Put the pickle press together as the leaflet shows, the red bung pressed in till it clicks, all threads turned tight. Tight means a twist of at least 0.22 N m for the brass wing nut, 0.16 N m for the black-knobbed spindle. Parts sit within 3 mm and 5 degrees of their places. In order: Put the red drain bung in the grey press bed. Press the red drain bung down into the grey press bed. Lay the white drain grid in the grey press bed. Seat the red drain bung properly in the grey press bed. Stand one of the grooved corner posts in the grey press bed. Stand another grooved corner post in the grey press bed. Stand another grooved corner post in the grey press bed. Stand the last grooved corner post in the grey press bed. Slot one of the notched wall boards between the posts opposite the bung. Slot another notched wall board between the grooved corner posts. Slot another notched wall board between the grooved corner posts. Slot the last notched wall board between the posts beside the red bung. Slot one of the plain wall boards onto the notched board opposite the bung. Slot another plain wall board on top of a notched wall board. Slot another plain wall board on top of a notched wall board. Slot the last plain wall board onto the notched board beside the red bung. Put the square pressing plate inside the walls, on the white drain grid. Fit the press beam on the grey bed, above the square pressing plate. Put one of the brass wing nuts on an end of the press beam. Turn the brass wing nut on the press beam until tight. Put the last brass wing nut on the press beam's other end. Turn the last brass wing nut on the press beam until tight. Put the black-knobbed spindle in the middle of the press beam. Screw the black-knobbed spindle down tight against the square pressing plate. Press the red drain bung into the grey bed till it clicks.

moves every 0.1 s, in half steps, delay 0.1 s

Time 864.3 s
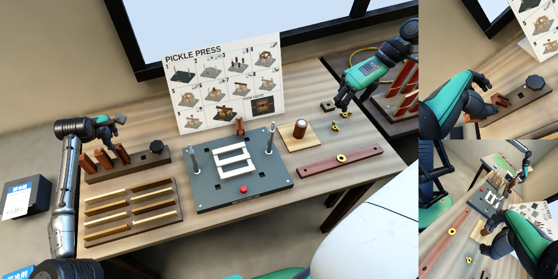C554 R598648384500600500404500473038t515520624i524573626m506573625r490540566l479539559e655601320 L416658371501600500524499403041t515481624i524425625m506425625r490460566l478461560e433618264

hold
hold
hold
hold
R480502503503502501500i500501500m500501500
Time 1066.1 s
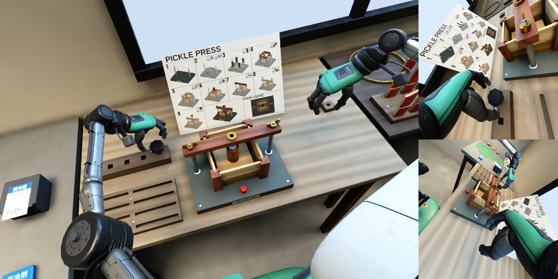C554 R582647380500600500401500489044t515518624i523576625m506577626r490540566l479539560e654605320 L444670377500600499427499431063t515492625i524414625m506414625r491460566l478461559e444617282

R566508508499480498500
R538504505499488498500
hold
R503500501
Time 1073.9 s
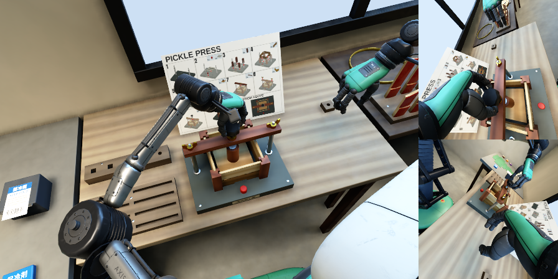C554 R597648382501600500404500473044t515518624i523576625m506577626r490540566l479539560e655605319 L509642365497600495428494431044t515485625i524426626m506426626r490457556l478458551e445611285

Lt500497500i500502500m500502500
Lt500501500i500499500m500499500
L499502498t500501500i500499500m500499500
Lt500502500i500498500m500498500
Lt500502500i500498500m500498500
Lt500505500i500493500m500493500r500501501l500501501
L500498500i500492500m500492500r500501502
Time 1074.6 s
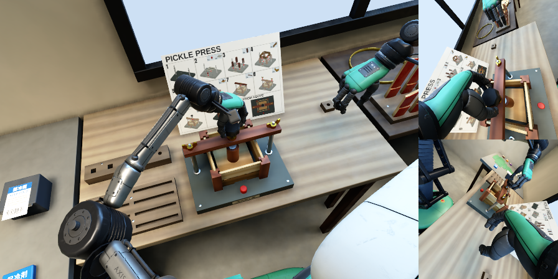C554 R597648382501600500404500473044t515518624i523576625m506577626r490540566l479539560e655605319 L509643365497600495428494431049t515487625i524423626m506423626r490457556l478458551e444612285

Lt500502500i499494500r500502506l501502505
Lm500498500r500501504l501501504
L501498502l501502504
L510492508505500497500r500500502l501501504
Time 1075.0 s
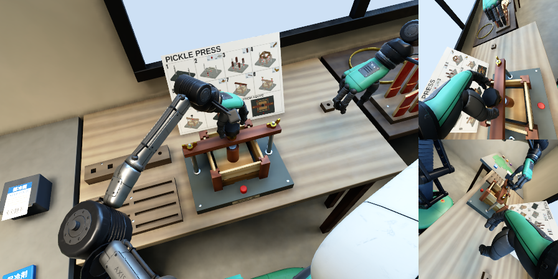C554 R597648382501600500404500473044t515518624i523576625m506577626r490540566l479539560e655605319 L509643365497600495428494431059t515490625i524416626m506416626r490459561l478460555e444612285

L518486517510500494500
L510488527509496495500r500500502l500499503
L498494534503490498500t500496499r500500502
L500496538502488499500t499491499r500500502
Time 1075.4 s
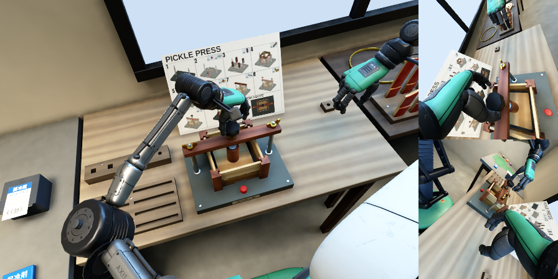C554 R597648382501600500404501473044t515518624i523576625m506577626r490540566l479539560e655605319 L511641369501600499429500429067t516498625i524416626m506416626r490459563l479461559e445612286

L511498538501488502500t499488500r500500502
L525496529500488500500t501486500e522490524
L535496518500488500500t505485500r500501501e520492521
L540498501500488500500t510486500e513494513
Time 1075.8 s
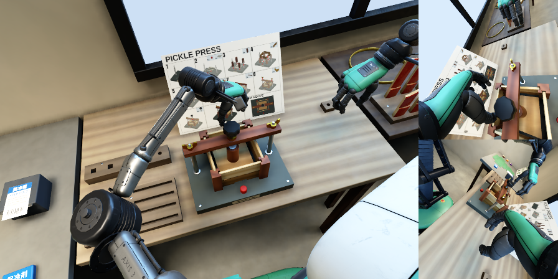C554 R597648383501600500404501473044t515518624i523576625m506577626r490540566l479539560e655605319 L512641376501600499436500423062t506493623i523416626m506416626r490459566l479461560e449611290

L539498488500488500500t513491501
L530498472500488500500t514499501
L513500464500486500500t512507502
L494504464500486500500t507510501
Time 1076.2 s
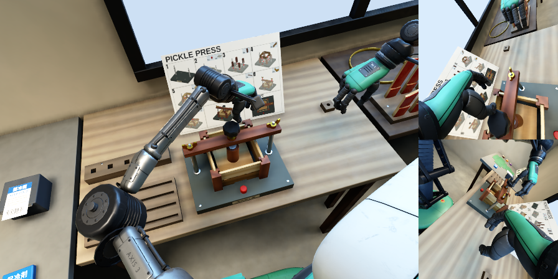C554 R598648383500600500404500473044t515518624i523576625m506577626r490540566l479539560e655605319 L519641374501600500441500419045t517476623i524416626m506416626r490460566l479461560e451611292

L480504468500486500500t503513501
L469504477498488501500t498514501
L461504486498488501500t495514501
L459502502500488500500t493511501
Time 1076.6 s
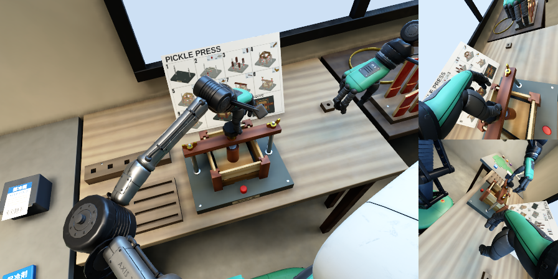C554 R598648382500600500404500473044t515518624i523576625m506577626r490540566l479539560e655605319 L516641368501600500449500414055t526487624i524416626m506416626r490460566l479461560e446611287

L457502515500488500500t492507500
L466504528500488500500t490501500
L478504537499488503500t489495500
L495502538501488502500t489490500
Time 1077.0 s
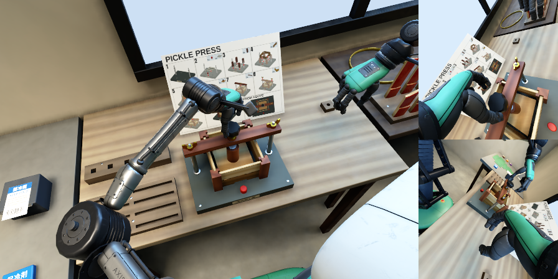C554 R597648382501600500404501473044t515518624i523576625m506577626r490540566l479539560e655605319 L508642371501600500457500410071t519502624i524416626m506416626r490460566l479461560e444611285

L512502535500490500500t494487500
L526502526500488500500t500486500
L533500515500488500500t506487501
L537500499500488500500t511489501e514494515
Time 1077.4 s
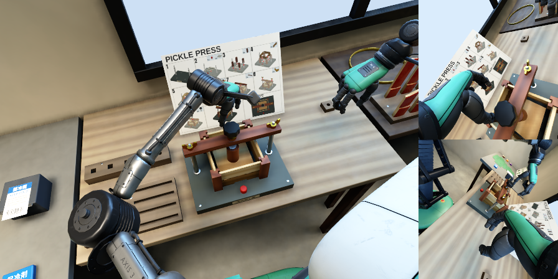C554 R597648383501600500404501473044t515518624i523576625m506577626r490540566l479539560e655605319 L510642378500600499464499407060t502492623i524416626m506416626r490460566l479461560e448611289

L534502483500488500500t514495501
L529502471500488500500t516502502
L514502461500486500500t514510502
L494504459500486500500t509515502
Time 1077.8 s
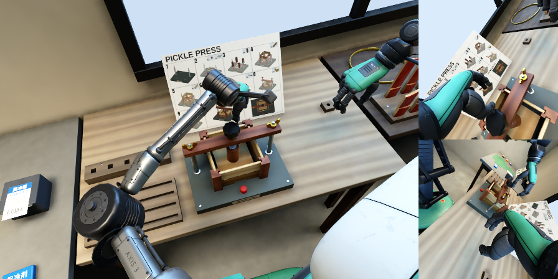C554 R598648383500600500404500473044t515518624i523576625m506577626r490540566l479539560e655605319 L516642376500600500471500404042t516474623i524416626m506416626r490460566l479461560e450610292

L478506464500486500500t503519502
L464506475498488501500t497517501
L458504488498488501500t495514500
L455502504498488501500t494508500
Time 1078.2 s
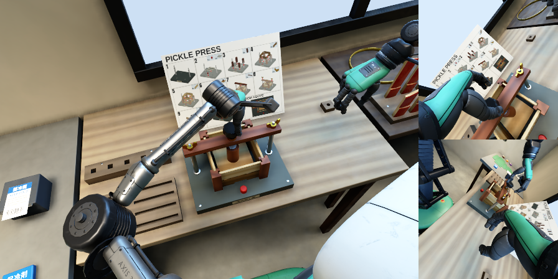C554 R597648382500600500404500473044t515518624i523576625m506577626r490540566l479539560e655605319 L512642369501600500480500402062t526493624i524416626m506416626r490460566l479461560e446611287

R498500501 L461502517500488500500t492501500
L472502527500488500500t491496500
L483502534500488500500t490491500
L498502539500488500500t493488500
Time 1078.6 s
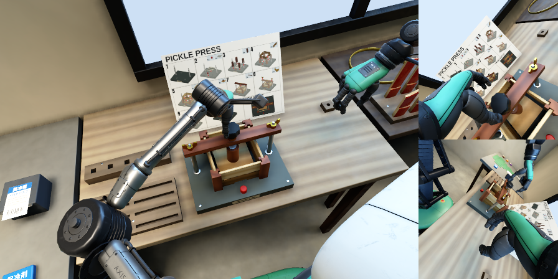C554 R597648382501600500404501473044t515518624i523576625m506577626r490540566l479539560e655605319 L505643372501600499489499401071t515502624i524416626m506416626r490460566l479461560e445611286

L513502537501488502500t499486500
L528502527501488502500t505486501
L538500512500488500500t511488501e524494523
L538502493500488500500t514494501
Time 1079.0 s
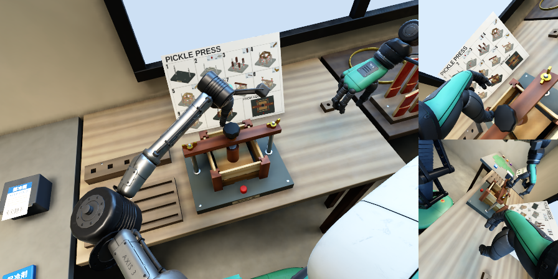C554 R597648383501600500404501473044t515518624i523576625m506577626r490540566l479539560e655605319 L507643379500600499496499400055t502486623i524416626m506416626r490460566l479461560e449610290

L536502478502486499500t516502502
L521502466500486500500t513510502
L508504460500486500500t508515502
L488506461498488501500t502518502
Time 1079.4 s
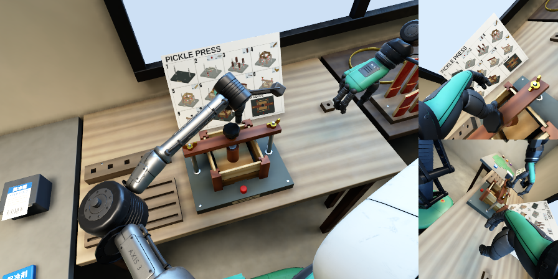C554 R598648383500600500404500473044t515518624i523576625m506577626r490540566l479539560e655605319 L513643375501600500505500400044t522475623i524416626m506416626r490460566l479461560e452610293

L475506466498488501500t496518501
L463504478498488501500t494514500
L456504490500488500500t493508500
L458502505500488500500t492502500
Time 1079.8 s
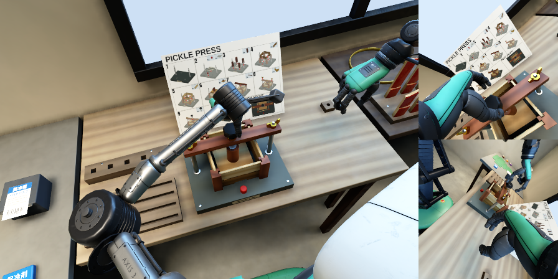C554 R597648382500600500404500473044t515518624i523576625m506577626r490540566l479539560e655605319 L509643369501600500513500401066t525498624i523416626m506416626r490460566l479461560e448611289

L464502518500488500500t490496500
L473502528498488501500t489491500
L484502536500488500500t493487500
L503502538501488502500t499486500
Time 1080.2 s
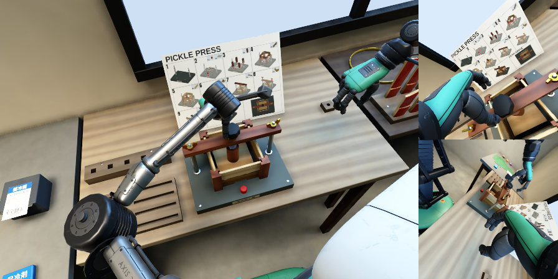C554 R597648382501600500404501473044t515518624i523576625m506577626r490540566l479539560e655605319 L502644372501600499521499402070t509501623i523416626m506416626r490460566l479461560e447611288

L516500537501488502500t506486501e527492528
L521500539t511489501e531490531
L526502538t514494501
L537502522t514499501
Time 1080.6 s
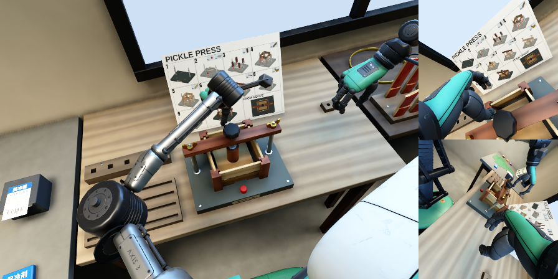C554 R597648383501600500404501473044t515518624i523576625m506577626r490540566l479539560e655605319 L504644380500600499527499404053t509485623i523416626m506416626r490460566l479461560e452609293

L543502502t505503501
L542502481t500505501
L536504466t497504500
L525504456
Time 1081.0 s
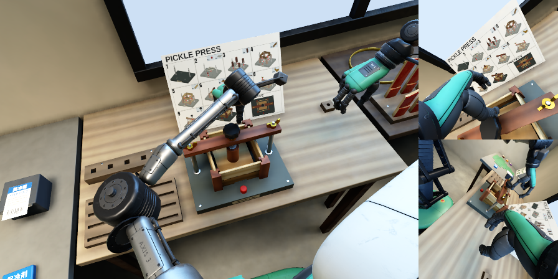C554 R597648383501600500404500473044t515518624i523576625m506577626r490540566l479539560e655605319 L513644380500600500527500404057t517488625i524416626m506416626r490460566l479461560e457610297

L512502450t499501500
L497502450
L485502453
L472502458e465500470
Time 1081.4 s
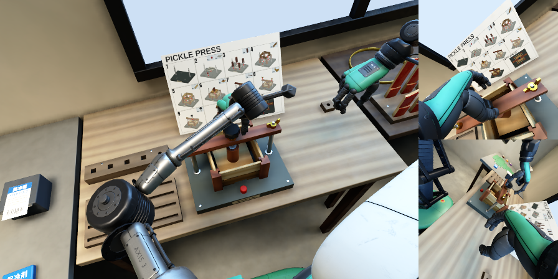C554 R597648382500600500404500473044t515518624i523576625m506577626r490540566l479539560e655605319 L514645370500600500527500404058t515489624i523416626m506416626r490460566l479461560e454612294

L465502465e464494468
L475502478
L490500492
hold
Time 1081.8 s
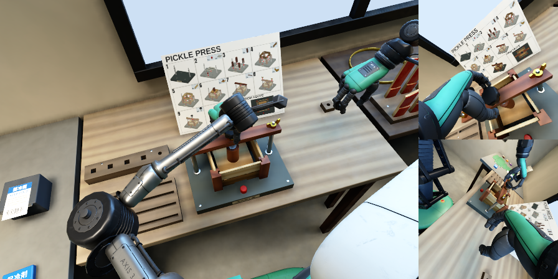C554 R597648382501600500404500473044t515518624i523576625m506577626r490540566l479539560e655605319 L509646364500600500527500404058t515489625i523416626m506416626r490460566l479461560e448611289

hold
hold
Lt500497500i500502500m500503500
Lt500495500i500504500m500506500
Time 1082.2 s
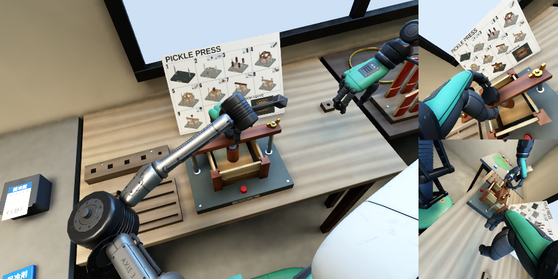C554 R597648383501600500404500473044t515518624i523576625m506577626r490540566l479539560e655605319 L509646364500600500527500404058t515489625i523416626m506416626r490460566l479461560e448611289

hold
Lt500496500i500504500m500506500
Lt500496500i500505500m500501500
Lt500496500i500505500m500500499
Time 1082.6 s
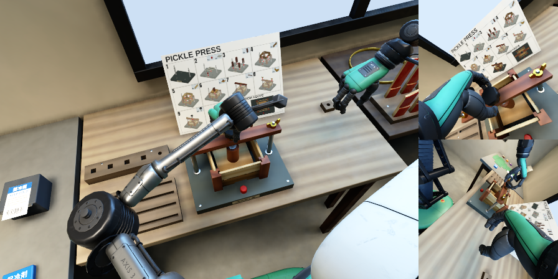C554 R597648383501600500404500473044t515518624i523576625m506577626r490540566l479539560e655605319 L509646364500600500527500404048t515484625i524420626m506422626r490460566l479461560e448611289

Lt500496500i500500499
Lt500496500
Lt500498499i500504499m500503499
Lt500492498i500509499m500506499r500499498l500500498
Lt501486497i499512499m500509498r500500497
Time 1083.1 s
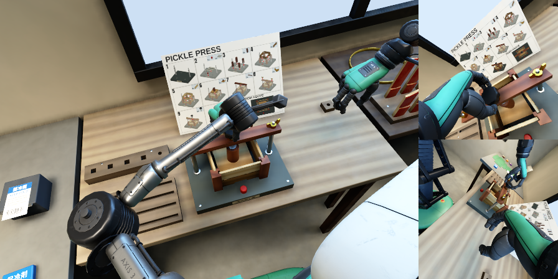C554 R597648382501600500404500473044t515518624i523576625m506577626r490540566l479539560e655605319 L509646364500600500527500404044t515480624i524421625m506421625r490460566l479461560e448611289

Lt501484497m500509498r500500497l501500497
L501498497500502500500r500500497
L501498497500514500500r500500497l501499498
L499498498500532500500r500500497l501500498
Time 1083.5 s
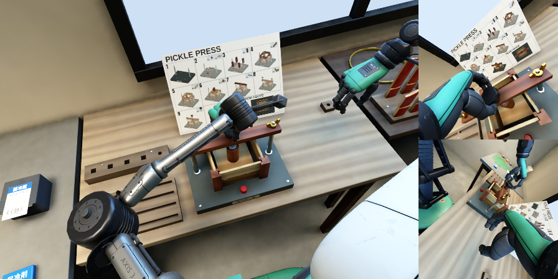C554 R597648383501600500404500473044t515518624i523576625m506577626r490540566l479539560e655605319 L509646364500600500526500403042t515480624i524422625m506423625r490460562l479460556e447611289

L499498498500556500500r500500497l500500498
L499498498499574498500
L499500498499588498500r500499497l500500498
L499500498501594497500
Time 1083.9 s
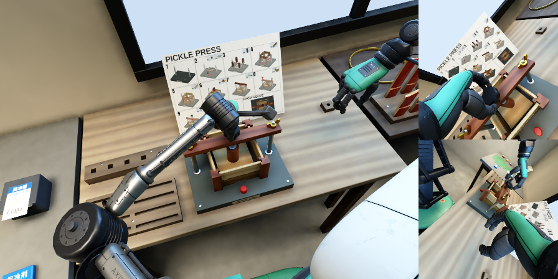C554 R597648383501600500404500473044t515518624i523576625m506577626r490540566l479539560e655605319 L509646364500600499484499401042t515480624i524422625m506423625r490460559l479460554e443611284

L499498498502596499500l500499498
L497498499502592499500
L499498498499582498500r499499499l500499499
L499498498499574498500
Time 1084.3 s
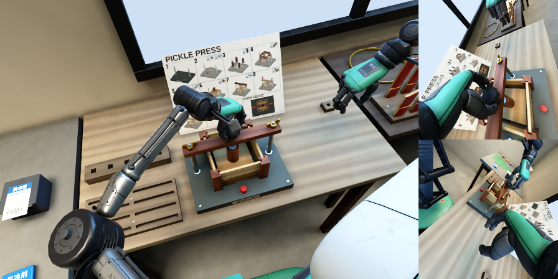C554 R597648383501600500404500473044t515518624i523576625m506577626r490540566l479539560e655605319 L508646365500600500427500431042t517479624i523422625m506423625r490459557l478459552e441612281

L501500497500570500500
L501500497500568500500t496485497i499511499r500498499l500499499e530500533
L501498497500566500500
L499498498499566498500
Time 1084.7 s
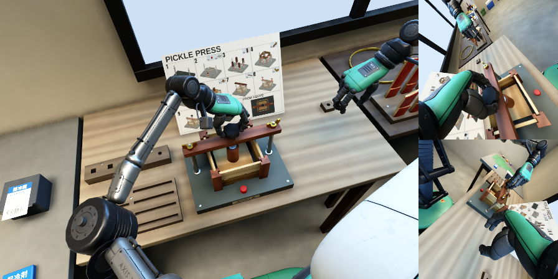C554 R597648383501600500404501473044t515518624i523576625m506577626r490540566l479539560e655605319 L508646365500600500404500473041t520479624i523422626m505423625r490457556l478458551e446613287

L499500498500566500500t492486496i500511498
L498500501500566500500
L498500504500568500500t488486496i500508498
L498498508500568500500t486487497i500507499m501509498
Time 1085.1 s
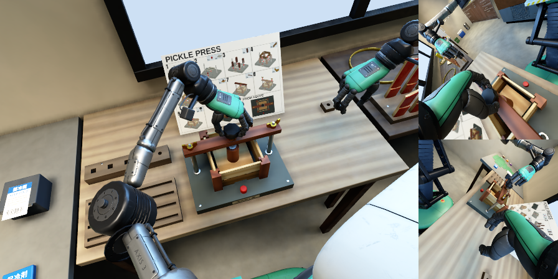C554 R597648382501600500404501473044t515518624i523576625m506577626r490540566l479539560e655605319 L508646364501600500402501518038t524477624i524426625m505423625r490457556l478458551e455612295

L499498510501566502500e563470546
L500498512501566502500e567466543
L504500510500566500500t494488497i499506499m500508498e570464541
L505500509500564500500e570462534
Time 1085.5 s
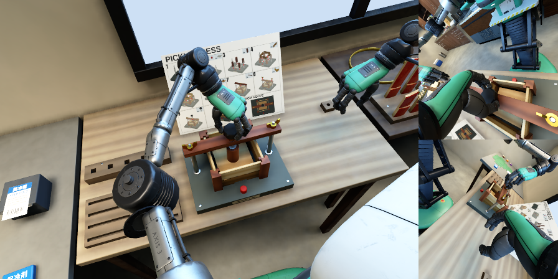C554 R597648382501600500404501473044t515518624i523576625m506577626r490540566l479539560e655605319 L508646364501600500420501560037t525476624i524426625m505422625r490457556l478458551e466608303

L504498507501554502500e562462528
L504498507501540502500t487491498i499508499m501508498e549470519
L504498507501522502500e531482512
L507498507501510502500t484494499m501509498e518492506
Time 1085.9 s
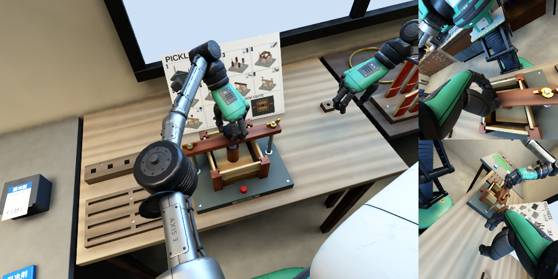C554 R597648382501600500404501473044t515518624i523576625m506577626r490540566l479539560e655605319 L508646364501600499443501582032t530472623i524426625m505423625r490457556l478458551e477601308

Le511498503
Lt483493498
hold
hold
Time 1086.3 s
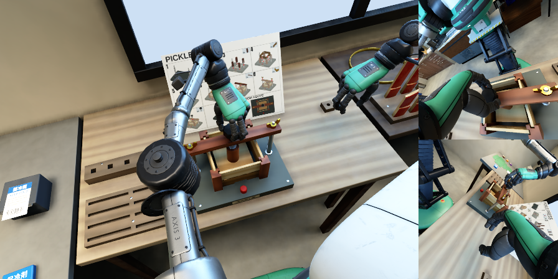C554 R597648382501600500404501473044t515518624i523576625m506577626r490540566l479539560e655605319 L508646365500600499445501583034t528474623i524426625m505423625r490457556l478458551e478601309

L506498506t490494499i500505499m501506499
L506496506t496498500i500502500m500502500
L506494506t501500500i500499500m500499500
L506492506t500501500i499499500m500499500
L505478504t499501500i499499500m500499500e504478502
L500462500500498500500t498502500i499499500m500498500e497468499
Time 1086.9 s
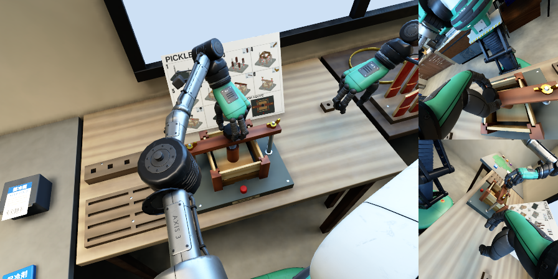C554 R597648382501600500404501473044t515518624i523576625m506577626r490540566l479539560e655605319 L508645365500600499445501584039t530476623i524423626m506421625r490457556l478458551e479600309

L482448494500492500500t496507501i500497500m500495500r500501501l500501501e476464491
L458446486500482500500t492512501i500494500m500493500r500501502e446472481
L419470475500468500500t490510501i500495500m500496500r500502506l500501504e404490458
L386498464500456500500t491506500m501500500r500501504l501503505e378508439
